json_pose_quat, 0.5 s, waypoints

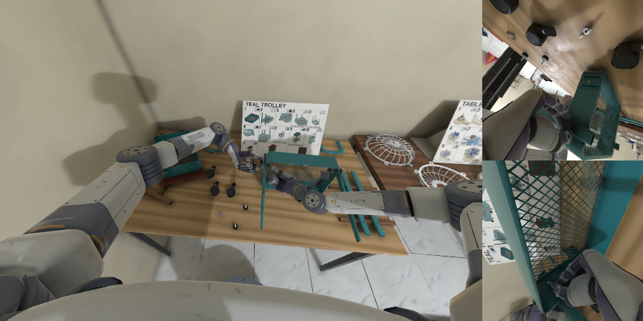R 556 -80 149, 53 81 26, 51 -6 -86, 0, tips 17 40 124, 17 54 126, 6 44 68, -10 42 61, -22 40 55. L 568 -33 159, -5 -100 0, 76 -4 65, 15, tips 15 -31 124, 24 -62 126, 6 -60 125, -9 -40 62, -21 -39 56. Base. Head 5 49. Camera 127 6 678, 65 5 -76, 8 -100 0
{"right": {"position": [0.556, -0.080, 0.149], "rotation": [0.685, -0.608, 0.033, -0.399], "gripper": 0.000, "thumb": [0.017, 0.040, 0.124], "index": [0.017, 0.054, 0.126], "middle": [0.006, 0.044, 0.068], "ring": [-0.010, 0.042, 0.061], "little": [-0.022, 0.040, 0.055]}, "left": {"position": [0.568, -0.033, 0.159], "rotation": [0.634, 0.651, 0.279, -0.311], "gripper": 0.015, "thumb": [0.015, -0.031, 0.124], "index": [0.024, -0.062, 0.126], "middle": [0.006, -0.060, 0.125], "ring": [-0.009, -0.040, 0.062], "little": [-0.021, -0.039, 0.056]}, "base": [0.000, 0.000, 0.000], "head": [0.082, 0.859]}

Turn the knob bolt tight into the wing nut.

{"right": {"thumb": [0.016, 0.044, 0.124], "index": [0.017, 0.048, 0.125], "ring": [-0.010, 0.042, 0.060], "little": [-0.021, 0.040, 0.055]}, "left": {"position": [0.569, -0.034, 0.158], "rotation": [0.694, 0.697, 0.111, -0.141], "gripper": 0.000, "thumb": [0.016, -0.038, 0.123], "index": [0.023, -0.057, 0.124], "middle": [0.006, -0.057, 0.124], "ring": [-0.010, -0.041, 0.057], "little": [-0.021, -0.040, 0.052]}, "head": [0.083, 0.859]}
